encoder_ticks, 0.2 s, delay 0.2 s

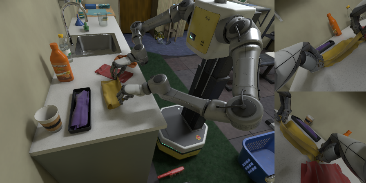R joints 54 39 -82 111 -7 -71 89, 650 -34 957, 42 4 -91, 88 23 42, 0, tips 17 43 135, 26 52 135, 8 54 136, -11 52 131. L joints 37 59 -68 115 -11 -45 91, 645 181 956, 41 -19 -89, -88 18 -44, 0, tips 18 -47 133, 26 -59 136, 6 -57 134, -11 -54 132. Torso joints 793. Base. Camera 738 733 1505, -23 -72 -66, -96 28 3
2660,2495,1112,3316,1974,1242,3064,0,17,43,135,26,52,135,8,54,136,-11,52,131,2470,2718,1277,3357,1925,1531,3082,0,18,-47,133,26,-59,136,6,-57,134,-11,-54,132,793,0,0,2048

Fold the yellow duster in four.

2656,2500,1115,3331,1971,1235,3065,27,14,27,134,25,74,137,6,71,135,-11,69,131,2476,2731,1265,3371,1920,1525,3095,29,15,-26,135,25,-74,135,6,-73,135,-11,-68,131,792,0,0,2048
